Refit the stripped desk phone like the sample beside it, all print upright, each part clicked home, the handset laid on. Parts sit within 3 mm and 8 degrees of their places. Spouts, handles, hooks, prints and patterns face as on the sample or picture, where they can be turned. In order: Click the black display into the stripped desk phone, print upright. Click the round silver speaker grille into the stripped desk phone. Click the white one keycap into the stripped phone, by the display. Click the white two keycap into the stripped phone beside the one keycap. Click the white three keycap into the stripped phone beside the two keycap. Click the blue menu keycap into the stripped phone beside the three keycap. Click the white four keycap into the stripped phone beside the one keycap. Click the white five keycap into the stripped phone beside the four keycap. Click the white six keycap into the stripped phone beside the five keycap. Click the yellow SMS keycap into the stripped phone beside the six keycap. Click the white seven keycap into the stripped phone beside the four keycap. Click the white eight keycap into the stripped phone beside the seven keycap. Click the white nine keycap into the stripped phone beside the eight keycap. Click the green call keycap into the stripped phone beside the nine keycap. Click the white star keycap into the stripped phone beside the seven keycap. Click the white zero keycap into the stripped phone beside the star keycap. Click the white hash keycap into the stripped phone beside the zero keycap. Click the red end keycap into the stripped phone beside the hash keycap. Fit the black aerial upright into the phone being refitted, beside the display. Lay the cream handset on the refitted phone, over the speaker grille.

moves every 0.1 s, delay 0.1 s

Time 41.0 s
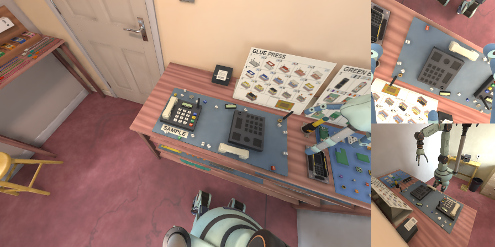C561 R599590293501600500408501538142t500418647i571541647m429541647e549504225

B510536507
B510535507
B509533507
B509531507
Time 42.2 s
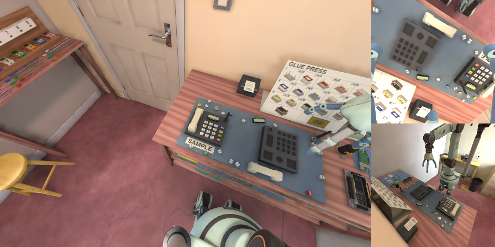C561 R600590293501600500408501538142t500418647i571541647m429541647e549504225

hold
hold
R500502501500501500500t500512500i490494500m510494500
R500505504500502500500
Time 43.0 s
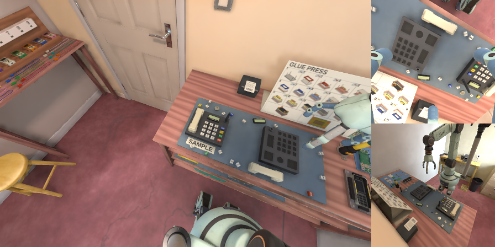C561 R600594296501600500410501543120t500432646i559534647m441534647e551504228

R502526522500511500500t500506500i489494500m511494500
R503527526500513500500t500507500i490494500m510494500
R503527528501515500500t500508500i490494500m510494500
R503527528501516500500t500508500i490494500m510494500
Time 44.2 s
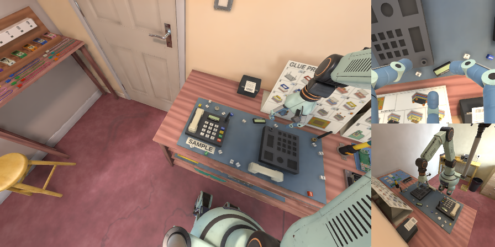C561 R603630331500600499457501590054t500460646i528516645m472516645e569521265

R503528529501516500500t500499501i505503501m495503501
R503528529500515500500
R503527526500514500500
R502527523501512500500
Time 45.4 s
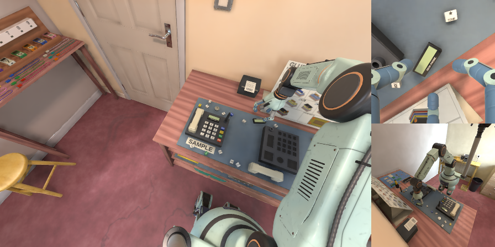C561 R606659355500600500502500600062t500461647i533519647m466519647e577546289

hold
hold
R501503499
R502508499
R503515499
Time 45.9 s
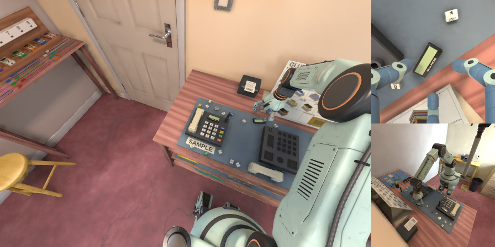C561 R606660355500600500502500600062t500461647i533519647m466519647e577547289

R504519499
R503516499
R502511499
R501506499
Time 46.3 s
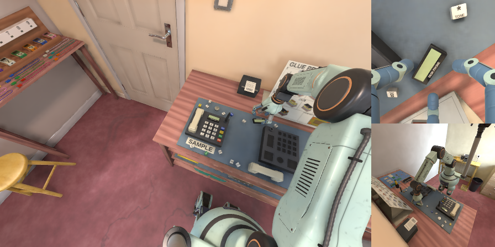C561 R607667355500600500502500600062t500461647i533519647m466519647e578551291

hold
hold
R495496500
R490494499
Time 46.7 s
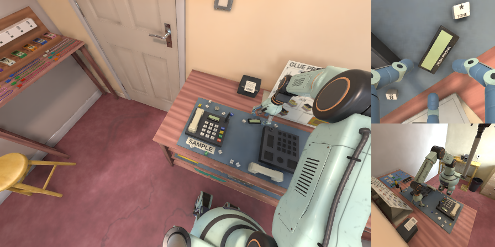C561 R607668354500600500502500600062t500461647i533519647m466519647e579551291

R485496498
R482500498
R487503499
R494504500
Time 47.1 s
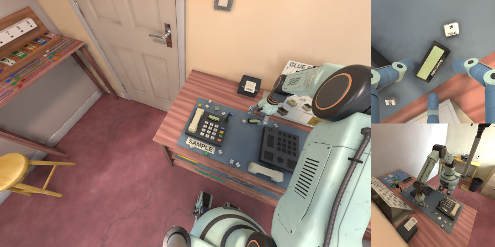C561 R600667354500600500502500600062t500461647i534519647m466519647e576548291

hold
R500501500
hold
hold
R500508500500499501500t500507500i495497500m505497500
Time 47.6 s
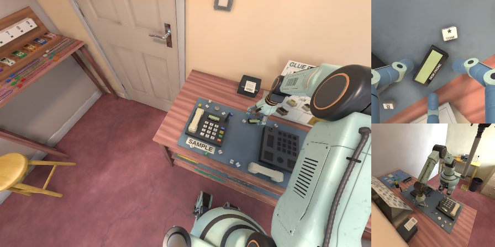C561 R600668354500600500502500600062t500461647i534519647m466519647e575549291

R500515501t500513500i490494500m511494500
R500514501t500513500i489494500
R500509500i490494500m510494500
R500504500t500503498i496498498m504498498
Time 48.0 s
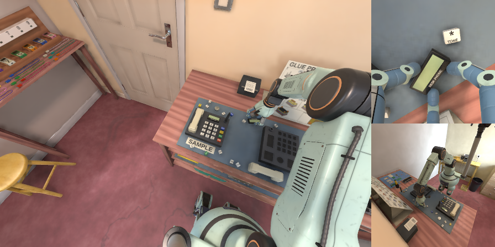C561 R600672354499600500501500600041t500472647i525515647m475515647e576552293

Rt500507497i495496497m506496497
Rt500510496i493494496m508494496
Rt500509497m507494497
Rt500510497i492493497m507493497
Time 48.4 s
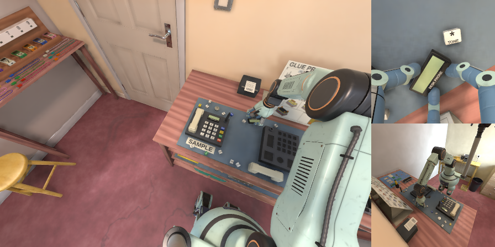C561 R600673354499600500501500600037t500473646i522514646m479514646e576552293

Ri495493498m504493498
Ri497493498m503492498
hold
Ri499492498m502492498
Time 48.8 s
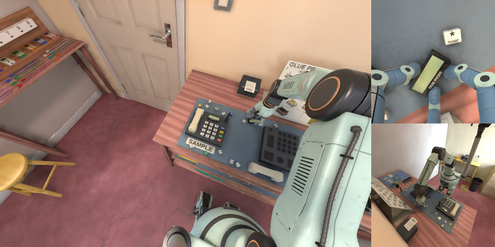C561 R600673354499600500501500600034t500472646i519513645m481514645e576552293

Ri495494497m506494497
hold
hold
R500497500
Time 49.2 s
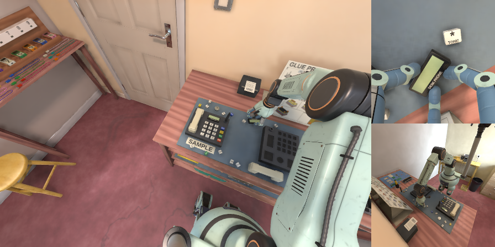C561 R600673354499600500501500600032t500472647i518514644m482513644e576552293

R500492499500501500500i496494498m502494498
R501483497500507500500i496495498m503495498
R503475493500515500500
R505470485500528500500
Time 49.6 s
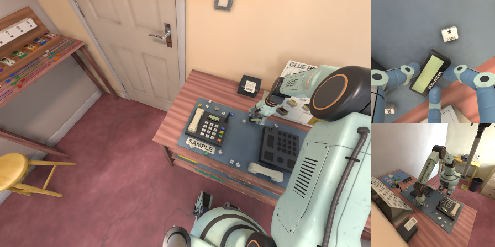C561 R600668353499600500509500600032t500472647i517514644m483513644e576549291

R507468478500540500500
R509473470500546501500
R511480464500549502500
R513488461499550502500
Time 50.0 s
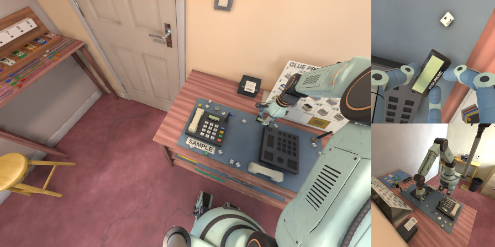C561 R604656342499600501564500577032t500472647i517514644m483514644e575537282

R513496459499551501500
R512505462499551501500
R510510466499549502500
R509515473498544502500
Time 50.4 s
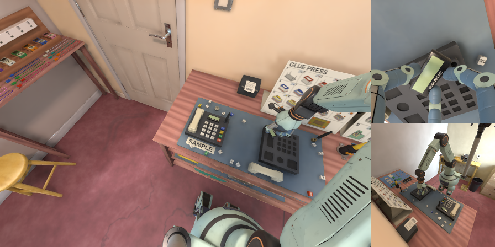C561 R609655325498600503599502511032t500472647i517514644m483514644e577529273

R506517480498538502500
R504514488499525501500
R502508494500512500500
R500504498
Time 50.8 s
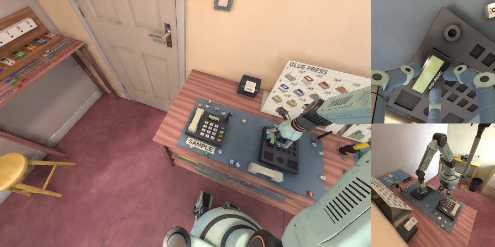C561 R611661318496600503593504464032t500472647i517514644m483514644e581530271

R500501500
hold
hold
R501505500501500501500
R501509499501500502500
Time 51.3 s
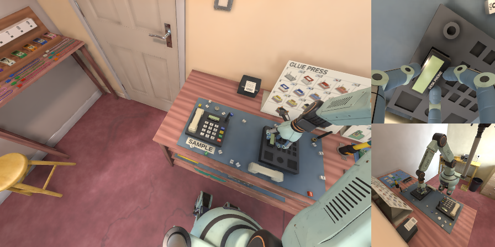C561 R611662317497600503593504463032t500472647i517514644m483514644e581530272

R501509499501500502500
R500505500
R499502500
hold
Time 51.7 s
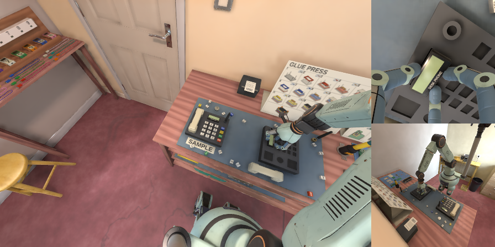C561 R612665317494600504592507462032t500472647i517514644m483514644e583532273

hold
Rt500507498i498496499m502496499
Rt500503500i499499500m501499500
Rt500499500i501501500m499501500
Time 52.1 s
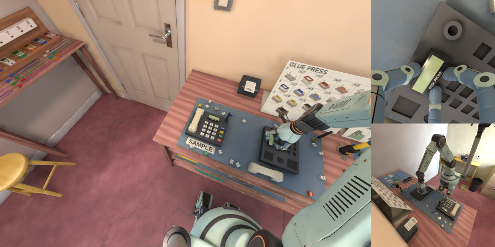C561 R612665317494600504592507463032t500472647i517514644m483514644e583532273

Rt500497499i503502500m497502500
Rt500497499i504502500m496502500
hold
hold
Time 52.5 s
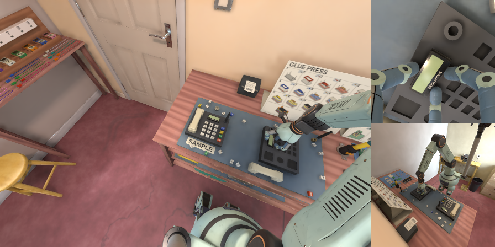C561 R612665317494600504592507463037t500469646i519515644m482515643e583532273

hold
Ri502501501m498501501
R500499500m497501501
R500497500
R500493501498500497500i502500501
R500490501496500494500i503500501m497500501
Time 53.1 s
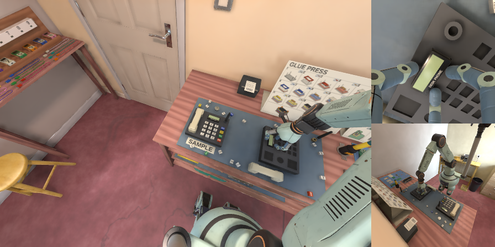C561 R612664317495600504593506463041t500468646i521516645m479516644e583532272

R498491501497500496500i504500501m496499502
R496494501i504500501m496499502
R492498503i503500501m497500501
R488501505i502500501m498500501
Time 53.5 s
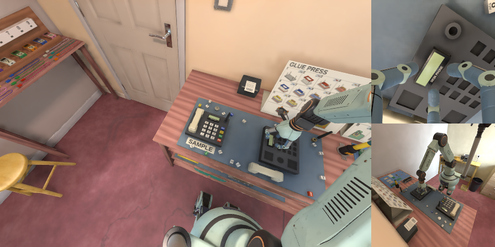C561 R610661318500600500593500463045t500468646i525516646m475516646e580530272

R489504505
R493507503i501500500
R497512501
R500515500
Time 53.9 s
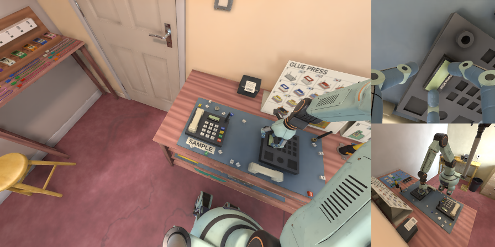C561 R607662320500600500593500462047t500468646i526516646m473516647e578530273

R500518500i501499501
hold
R498510500
R498502500i501501503m500501503
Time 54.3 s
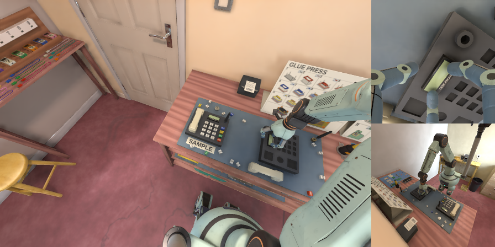C561 R607663320501600500593499462047t500468646i527515645m472515645e578531275

R499501500m500501503
R499502500500500501500i502500502
Ri502500502
Rm499500501
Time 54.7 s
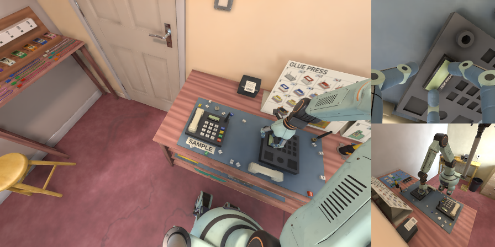C561 R607662320501600500593499463047t500468646i527517647m473516647e578530274

R500503500i502499501
R500500500
R499496501i503499501m498500501
R496490506m499500500
R492487514i500500499m500500499
